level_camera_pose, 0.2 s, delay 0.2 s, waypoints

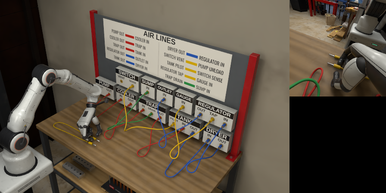R -304 1250 1510, 30 92 -23, -60 0 -80, 14, tips 24 41 155, 25 89 156, 9 62 105, -14 57 93, -30 55 84. Base. Camera 1251, 0 53 85, 100 0 0
R424812627530592477440500420014t500500500i500500500m500500500r500500500l500500500 B500500500

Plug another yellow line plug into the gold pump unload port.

R425814628530593477440500420012t500502500i499501501m500500501r500500501l500500501
